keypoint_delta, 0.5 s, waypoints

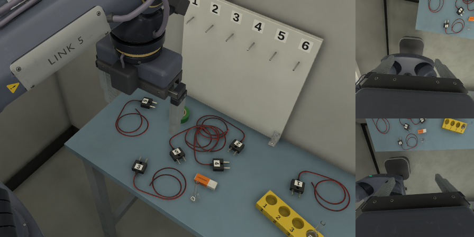R -38 420 368, 0 100 0, 86 0 -51, 110. L -328 459 540, 0 100 0, 86 0 -51, 110. Camera 853, 3 77 64, 100 -4 0

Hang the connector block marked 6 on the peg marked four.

R498515526524500496476500504 L479500512
